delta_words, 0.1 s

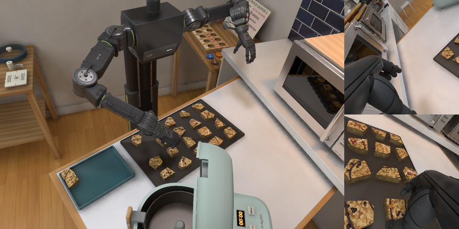R 37 929 743, -1 99 17, 100 1 -3, 32, tips 13 9 104, 13 70 105, 5 37 62, -8 34 56, -18 33 50. L 375 694 1109, 0 100 0, -53 0 85, 81, tips 13 10 103, 18 -89 104, 3 -90 105, -11 -90 102, -24 -88 86. Base. Camera 991, 3 71 71, 100 -5 0

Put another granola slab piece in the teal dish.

R right 70 down 6 away 33 tipaway 2 ccw 24 tipright 1 open 1t500501500m500500500r500500499l500500500 L right 1 tipaway 0 B500500500
